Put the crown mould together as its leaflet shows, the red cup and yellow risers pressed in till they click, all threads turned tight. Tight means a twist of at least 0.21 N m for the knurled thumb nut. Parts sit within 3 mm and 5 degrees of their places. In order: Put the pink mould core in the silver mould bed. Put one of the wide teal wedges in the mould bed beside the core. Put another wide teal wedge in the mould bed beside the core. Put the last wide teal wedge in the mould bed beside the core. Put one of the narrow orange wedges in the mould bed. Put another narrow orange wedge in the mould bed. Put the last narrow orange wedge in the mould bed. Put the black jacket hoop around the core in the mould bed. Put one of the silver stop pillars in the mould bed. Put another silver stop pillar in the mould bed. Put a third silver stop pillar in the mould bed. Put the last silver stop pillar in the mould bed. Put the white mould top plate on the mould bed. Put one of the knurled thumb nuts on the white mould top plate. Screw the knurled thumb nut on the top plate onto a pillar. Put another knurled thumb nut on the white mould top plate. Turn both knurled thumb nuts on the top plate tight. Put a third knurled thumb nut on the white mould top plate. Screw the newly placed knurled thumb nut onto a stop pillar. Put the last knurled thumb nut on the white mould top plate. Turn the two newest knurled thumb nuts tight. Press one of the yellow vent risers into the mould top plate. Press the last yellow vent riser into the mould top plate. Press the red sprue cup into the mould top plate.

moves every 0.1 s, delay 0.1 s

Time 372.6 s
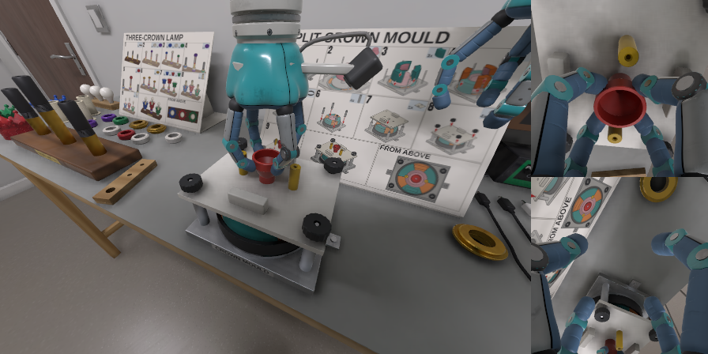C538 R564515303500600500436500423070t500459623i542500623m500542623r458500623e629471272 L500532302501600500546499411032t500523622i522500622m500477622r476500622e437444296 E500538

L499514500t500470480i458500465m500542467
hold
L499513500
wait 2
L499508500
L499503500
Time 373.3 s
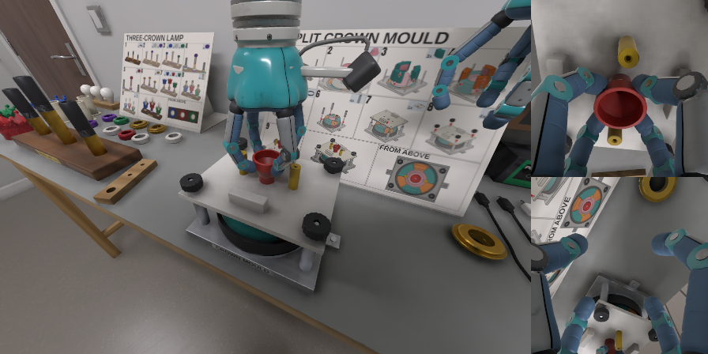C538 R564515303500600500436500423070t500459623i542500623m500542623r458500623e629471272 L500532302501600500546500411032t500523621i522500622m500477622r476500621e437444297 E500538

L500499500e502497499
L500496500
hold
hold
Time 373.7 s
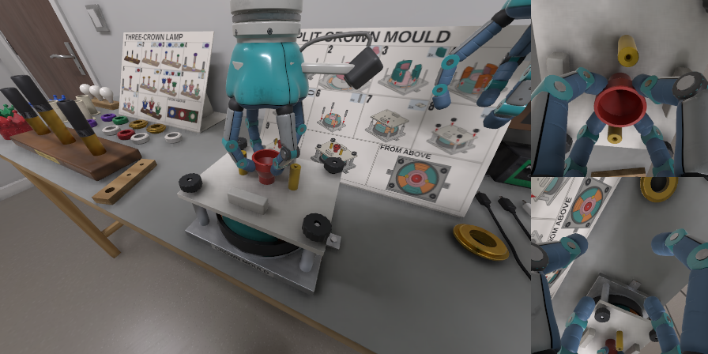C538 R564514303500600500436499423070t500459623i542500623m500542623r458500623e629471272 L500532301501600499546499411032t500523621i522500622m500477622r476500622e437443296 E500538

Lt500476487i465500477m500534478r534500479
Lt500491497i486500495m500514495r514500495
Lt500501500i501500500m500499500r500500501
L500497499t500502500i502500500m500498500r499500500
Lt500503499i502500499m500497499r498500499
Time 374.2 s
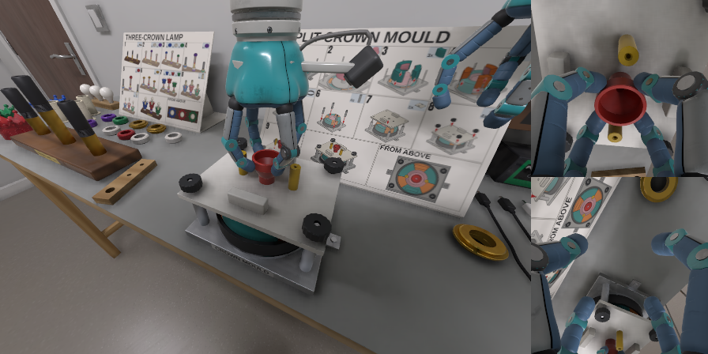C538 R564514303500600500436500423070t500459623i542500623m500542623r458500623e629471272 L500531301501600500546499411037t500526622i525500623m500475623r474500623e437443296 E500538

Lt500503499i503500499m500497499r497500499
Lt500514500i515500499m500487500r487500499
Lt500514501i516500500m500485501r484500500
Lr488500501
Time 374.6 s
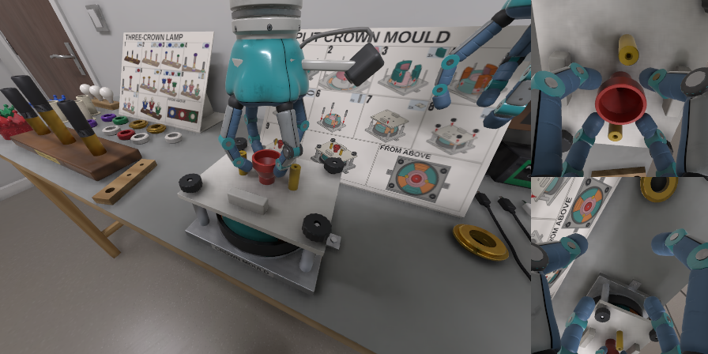C538 R564515303500600500436500423070t500459623i542500623m500542623r458500623e629471272 L500531301501600500546499411057t500537622i535500623m500466623r465500622e437442296 E500538

Lt500505501
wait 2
Li501500501m500499500
hold
L499497499
L499490500
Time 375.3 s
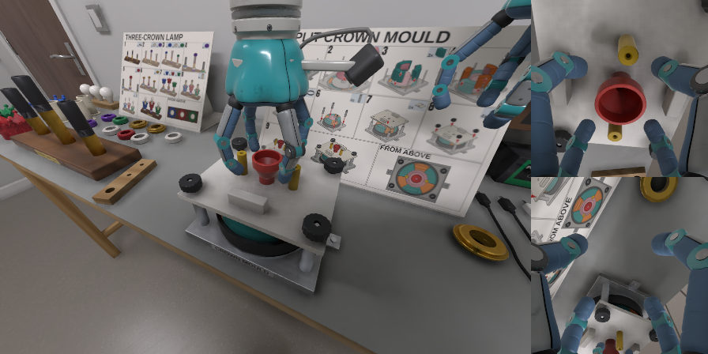C538 R564515303500600500436500423070t500459623i542500623m500542623r458500623e629471271 L500531301501600500546499411069t500542623i542500623m500459623r459500623e436442296 E500538

L497482501
L487480506500499500500
L475481513500498500500
L465485519500496500500
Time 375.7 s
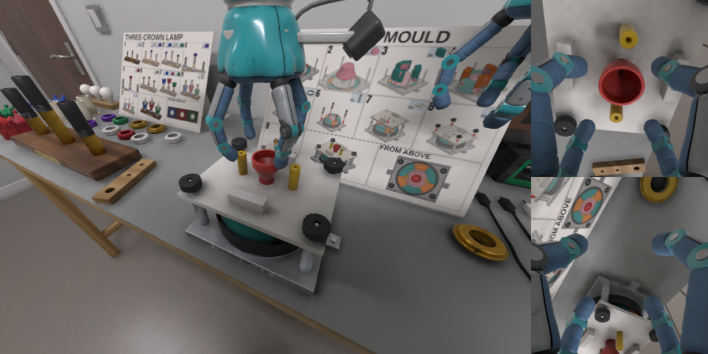C538 R564515303500600500436499423070t500459623i542500623m500542623r458500623e629471272 L496525303501600500546499411069t500542623i542500623m500459623r459500623e429438294 E500538

L458488522500494501500
L455490524500493501500
L454491525500494500500e464496491
L454491525500494500500
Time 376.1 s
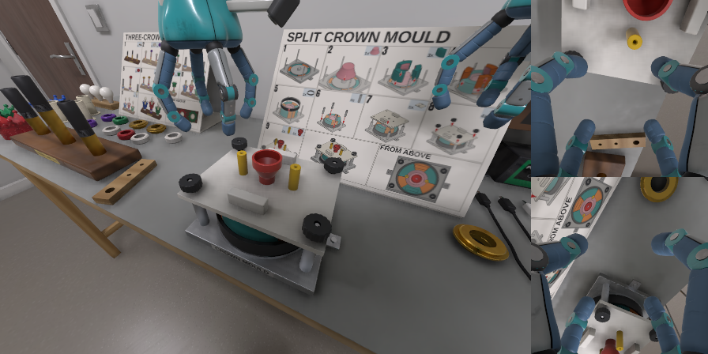C538 R564515303500600500436499423070t500459623i542500623m500542623r458500623e629471271 L477520314501600499554499416069t500542623i542500623m500459623r459500623e413437291 E500538

L455491524500494501500
L454493524500494501500
L454493524500493501500
L456494523500494500500
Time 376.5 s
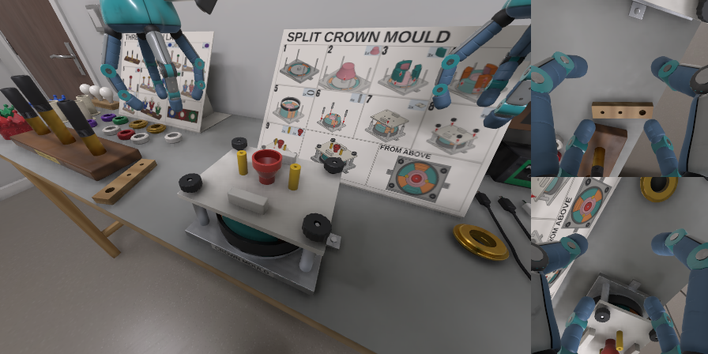C538 R564514303500600500436499423070t500459623i542500623m500542623r458500623e629471271 L457517325501600499562499421069t500542623i542500623m500459623r459500623e400437287 E500538

L460495521500496500500
L469496516500497501500e490501495
L479496511
L490497505500500500500
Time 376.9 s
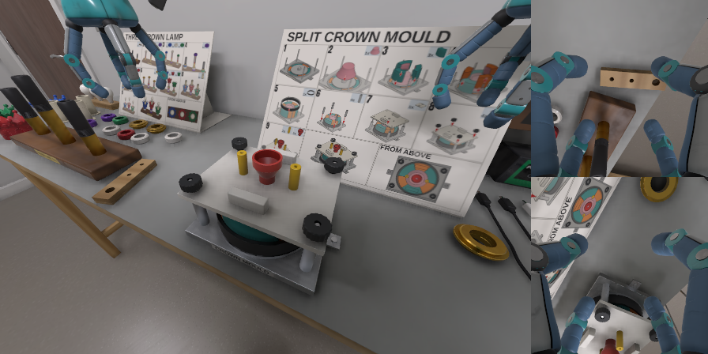C538 R564514303500600500436500423070t500459623i542500623m500542623r458500623e629471271 L442515333500600499566499425069t500542623i542500623m500459623r459500623e394439284 E500538

hold
hold
hold
hold
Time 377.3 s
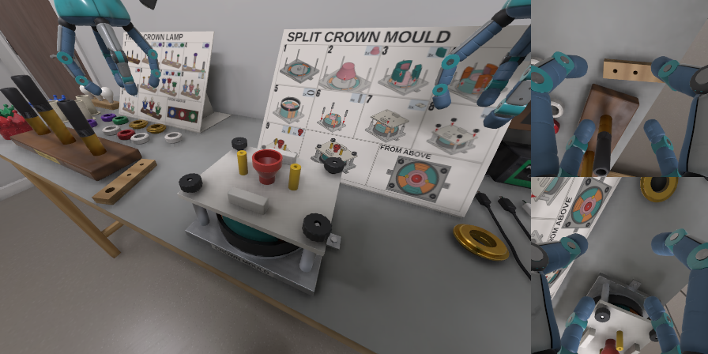C538 R564514303500600500436500423070t500459623i542500623m500542623r458500623e629471271 L440515334501600499566499425069t500542623i542500623m500459623r459500623e393439284 E500538

hold
hold
hold
hold
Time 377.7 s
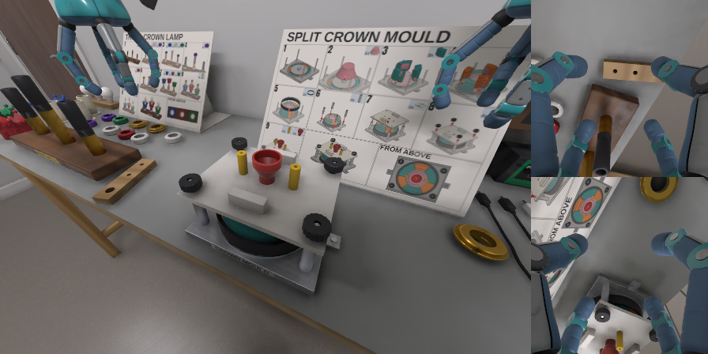C538 R564514303500600500436500423070t500459623i542500623m500542623r458500623e629471272 L440515334500600499566499425069t500542623i542500623m500459623r459500623e393439284 E500538

hold
hold
hold
hold
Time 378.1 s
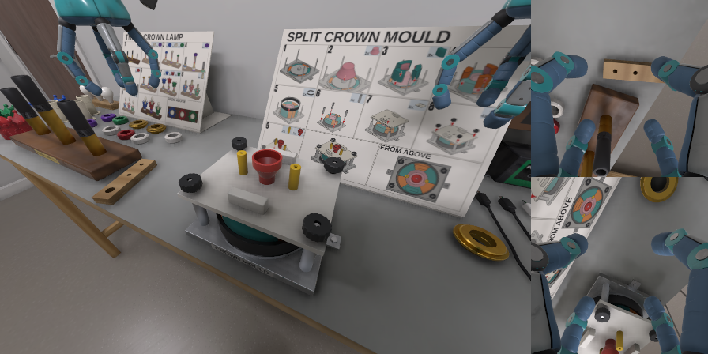C538 R564514303500600500436500423070t500459623i542500623m500542623r458500623e629471272 L440515334500600499566499425069t500542623i542500623m500459623r459500623e393439284 E500538

done
